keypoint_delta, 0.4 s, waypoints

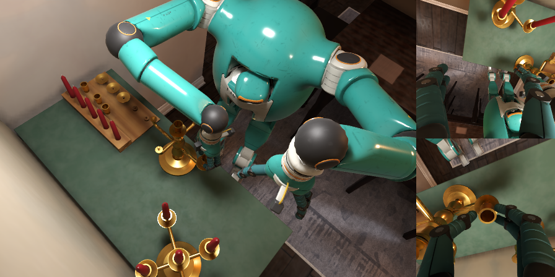R 69 814 365, -1 100 0, 51 0 -86, 30, tips 0 -24 145, 12 23 146, -12 23 147. L 195 572 182, 0 100 0, -85 0 52, 126, tips 0 75 145, 12 -74 147, -12 -74 147. Base. Camera 1014, 9 88 47, 100 -10 0

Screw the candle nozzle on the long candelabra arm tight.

R500500500499499494501499508t500503500i500496500m500495499 L499500500 B500500500
